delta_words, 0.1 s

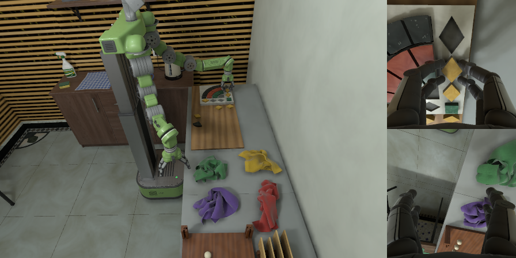R -158 950 740, 0 100 0, 96 0 28, 126, tips 18 -74 147, 18 74 147, -18 74 147, -18 -74 147. L 221 1079 1656, 1 100 0, 100 -1 -2, 24, tips 19 20 146, 18 -20 146, -18 -20 146, -18 21 147. Base. Camera 1129, -4 68 74, 100 6 0

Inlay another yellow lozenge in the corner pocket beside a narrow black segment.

R right 0i500500500m500500500r500500500 L left 3 up 16 near 4 ccw 1 open 1t500500500i500500500m500499500r500500500 B500500500
